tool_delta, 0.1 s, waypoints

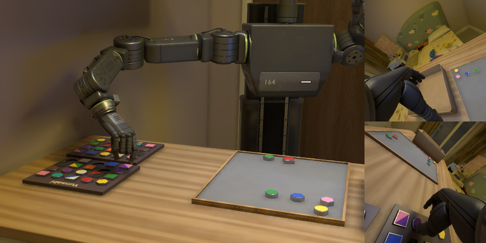R -146 365 1161, 0 100 0, 80 0 -61, 23, tips 13 15 104, 13 64 105, 5 37 61, -8 34 54, -18 34 47. L 423 42 1145, 0 100 0, -5 0 100, 81, tips 13 10 103, 18 -89 104, 3 -90 105, -11 -90 102, -24 -88 86. Base. Camera 415, 0 23 97, 100 -1 0

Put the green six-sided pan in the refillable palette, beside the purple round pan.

R577555493500500474499t500500500i501500501m500500501r500500501l500499503 L500500500500500500500 B500500500
